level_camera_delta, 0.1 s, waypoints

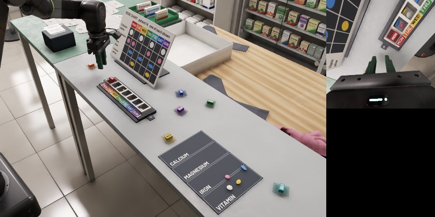R -256 660 1086, 0 100 0, -27 0 -96, 25. Base. Camera 729, 0 64 77, 100 1 0

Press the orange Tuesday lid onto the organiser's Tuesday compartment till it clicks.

R467501544501440500500
